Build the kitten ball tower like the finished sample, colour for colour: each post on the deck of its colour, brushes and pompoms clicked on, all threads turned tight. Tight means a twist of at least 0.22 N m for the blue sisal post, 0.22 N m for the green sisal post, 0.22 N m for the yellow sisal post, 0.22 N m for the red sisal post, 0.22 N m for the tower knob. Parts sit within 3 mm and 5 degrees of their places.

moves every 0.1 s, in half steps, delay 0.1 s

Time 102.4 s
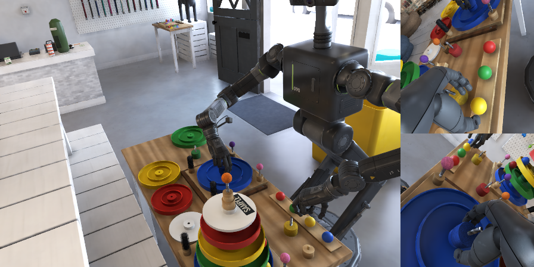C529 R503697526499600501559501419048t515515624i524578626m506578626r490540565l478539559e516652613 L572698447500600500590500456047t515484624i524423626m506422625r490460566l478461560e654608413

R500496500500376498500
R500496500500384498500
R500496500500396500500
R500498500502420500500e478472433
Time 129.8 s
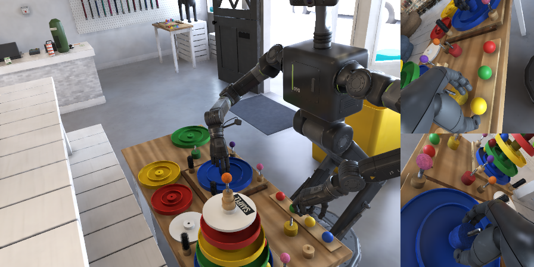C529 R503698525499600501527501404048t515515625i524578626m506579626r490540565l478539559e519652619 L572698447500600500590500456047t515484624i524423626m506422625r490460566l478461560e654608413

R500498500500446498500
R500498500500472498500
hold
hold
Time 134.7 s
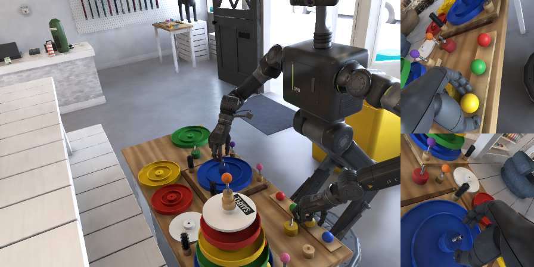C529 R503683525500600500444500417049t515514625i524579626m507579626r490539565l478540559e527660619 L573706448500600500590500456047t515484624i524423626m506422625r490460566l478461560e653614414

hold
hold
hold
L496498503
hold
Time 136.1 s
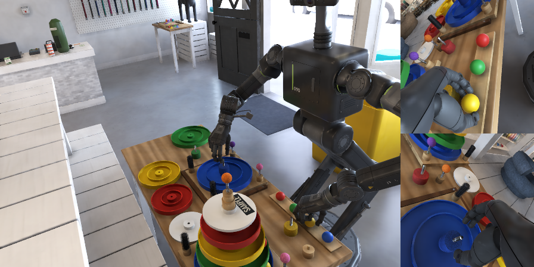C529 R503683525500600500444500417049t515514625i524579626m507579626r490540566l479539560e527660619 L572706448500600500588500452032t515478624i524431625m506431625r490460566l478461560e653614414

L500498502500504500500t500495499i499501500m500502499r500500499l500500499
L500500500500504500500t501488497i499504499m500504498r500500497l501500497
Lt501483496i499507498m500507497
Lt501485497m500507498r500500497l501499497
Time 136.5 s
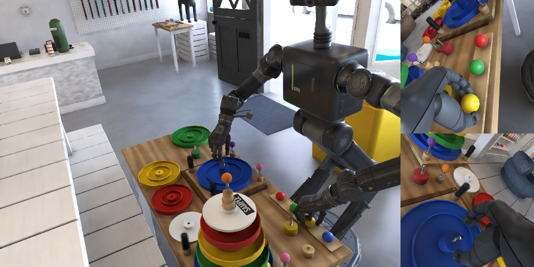C529 R503683525500600500444500417049t515514625i524579626m507579626r490540566l479539560e527660619 L572706448500600500587500450031t515477624i523431625m506431625r490460565l479461558e653614414

Lt501485497i499508498m500508498r500500497
Lr500500497l500500498
R497492507500502500500 L498488502500502500500r500500497l500500498
R492478514500506500500 L496472503500508500500
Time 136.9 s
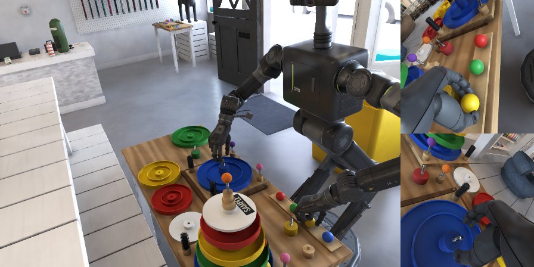C529 R503683525500600500444500417049t515514625i524579626m507579626r490540566l479539560e527660619 L572706448500600500586500450030t515476624i524432625m506432625r491460561l479460555e653614414

R482474538500510500500 L477456506500518500500r500499497l500499498
R469480575500516500500 L444446516500532500500
R458496605500520498500 L413446536500544500500
R452506616500524498500 L398454555500550500500r499499499l500499498
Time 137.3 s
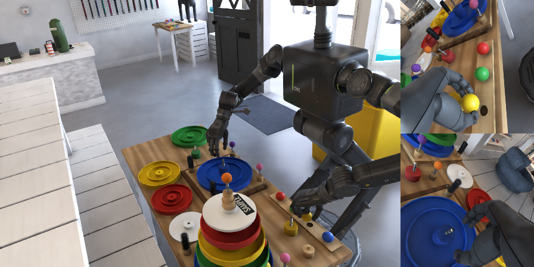C529 R499679536500600500437500423049t515515625i524579626m507579626r490540566l479539560e528654631 L565698450500600500577501436030t515476624i524432625m506432625r491459558l479459553e647619413

R451516621500524500500 L395466572500554500500
R451520621500524500500 L401476581500554498500
R451524621500524500500 L409480592500554498500r500499499e356570524
R451524619500524500500 L418484598500554500500
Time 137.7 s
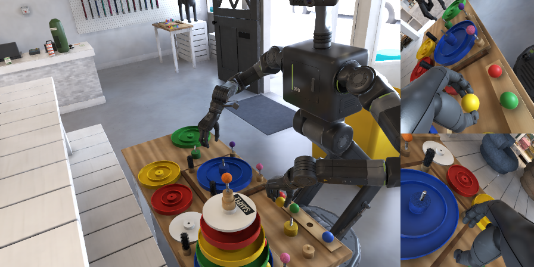C529 R491681557500600500426500433049t515515625i524579626m507579626r490540566l479539560e535644647 L547692462500600500552500415030t515476624i524432625m506432625r490459557l478458551e629634414

R452526616500524500500 L428486605500554500500
R454526616502524500500 L437488611500554500500
R454526616502524502500 L448490615500554500500
R454526616500524502500e490376524 L458496617500552502500
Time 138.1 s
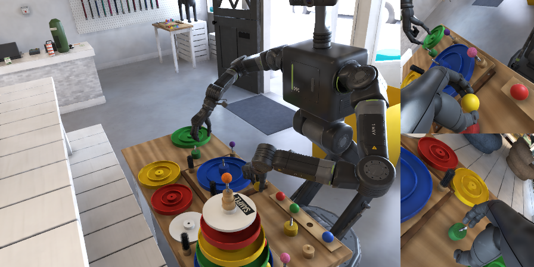C529 R479688584501600500414501448049t515515625i524579626m507579626r490540566l479539560e542621662 L530689486501600500511500401030t515476624i524432625m506432625r490458556l478458551e593645427

R455528612500524500500e459350499 L472506615500550502500
R455528612500524500500e454372482 L486518614500550502500
R455528612502524500500e474430482 L498528592500544500500
R461532609500522500500 L504534554500532500500
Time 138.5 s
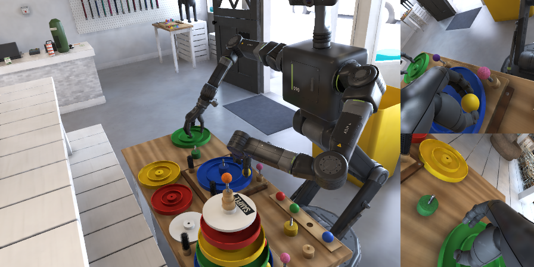C529 R469694608500600500407500463049t515515625i524579626m507579626r490540566l479539560e536597661 L525691510500600500476500403030t515476624i524432625m506432625r490458556l478458551e575647443

R466532592500520500500 L506530521500520500500
R477526561502514502500 L503514504
R490520534502510500500
R497510515
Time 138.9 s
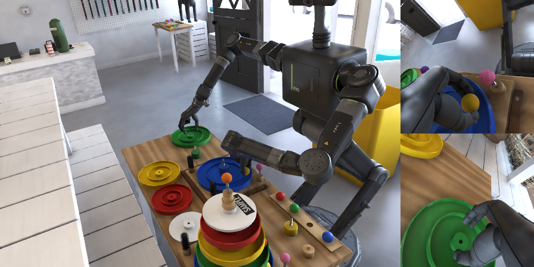C529 R463700624501600500403501475049t515515625i524579626m507579626r490540566l479539560e537602662 L525696515500600500464500407030t515476624i524432625m506432625r490458556l478458551e573649446

hold
hold
R502496498
hold
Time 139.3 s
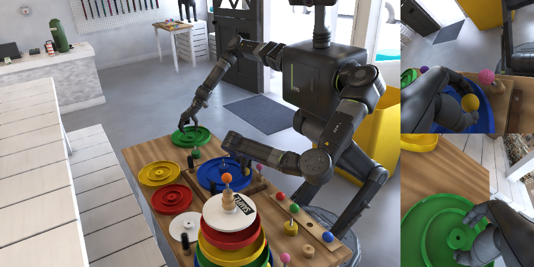C529 R463701625501600500403501476049t515515625i524579626m507579626r490540566l479539560e538603663 L525696515500600500464500407030t515476624i524432625m506432625r490458556l478458551e573649446

hold
hold
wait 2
R504496497 L504498497
hold
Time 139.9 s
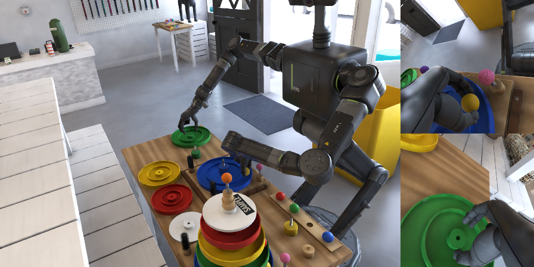C529 R463701625501600500403501476049t515515625i524579626m507579626r490540566l479539560e538603663 L525696515500600500464500407030t515476624i524432625m506432625r490458556l478458551e573649446

R504496497
hold
hold
L502510500
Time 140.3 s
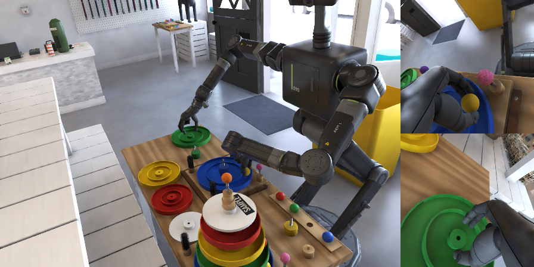C529 R463701625501600500403501476049t515515625i524579626m507579626r490540566l479539560e537602662 L526696514500600500464500407030t515476624i524432625m506432625r490458556l478458551e573649446

L502520500
L502526500
L500524500
L502514500
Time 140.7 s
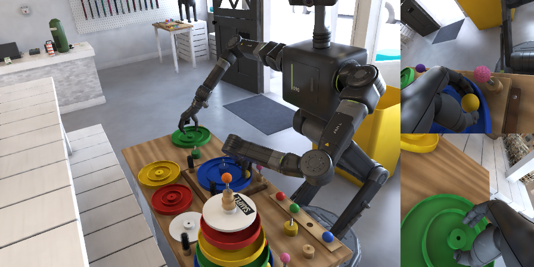C529 R463701625501600500403501476049t515515625i524579626m507579626r490540566l479539560e537602662 L526701515500600500464500407030t515476624i524432625m506432625r490458556l478458551e574651447

L502504498
hold
hold
L502498498
hold
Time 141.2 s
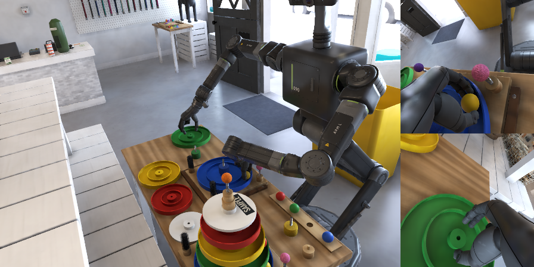C529 R463701625501600500403501476049t515515625i524579626m507579626r490540566l479539560e537602662 L526701515500600500464500407030t515476624i524432625m506432625r490458556l478458551e574651447

hold
hold
R502500500 L500502498t501491498i500504499m499504499
R502502498 Lt500498500i500501500m500501500
R500510498 Lt500501500i500499500m500499500
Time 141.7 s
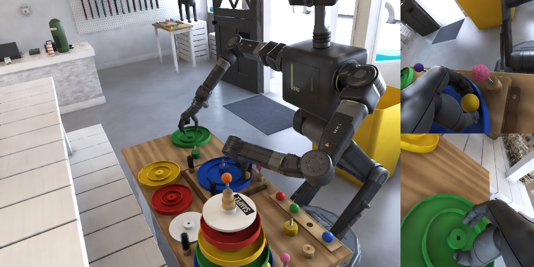C529 R463701625501600500403501476049t515515625i524579626m507579626r490540566l479539560e537602662 L526701515500600500464500407030t515476624i524432625m506432625r490458556l478458551e574651447

R498512498 L502502498500498500500t500501500i500498500m501498500
R500518500e525556506 Lt500502500i500498500m500498500
R500516498e516544501 L502498500t500502500i500497500m500497500
R502518498e514538499 L502484500t500504500i500496500m500497500
